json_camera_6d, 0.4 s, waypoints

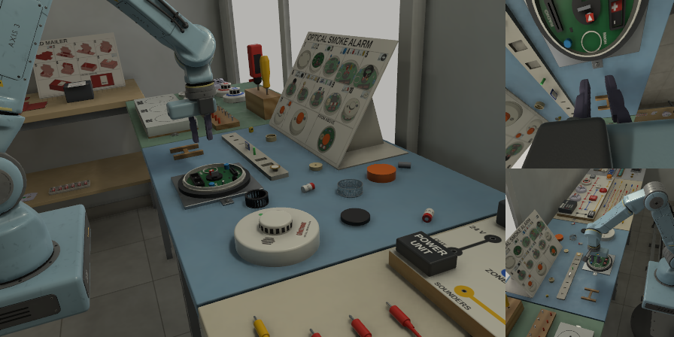R -106 -78 974, 9 92 38, -94 21 -28, 21. Base. Camera 384, -9 -92 -38
{"arm": {"position": [-0.106, -0.078, 0.974], "rotation": [0.341, 0.334, -0.879, -0.935, 0.214, -0.281], "gripper": 0.021}, "base": [0.000, 0.000, 0.000]}

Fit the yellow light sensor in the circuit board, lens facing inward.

{"arm": {"position": [-0.106, -0.078, 0.974], "rotation": [0.341, 0.334, -0.879, -0.936, 0.214, -0.281], "gripper": 0.021}, "base": [0.000, 0.042, 0.000]}
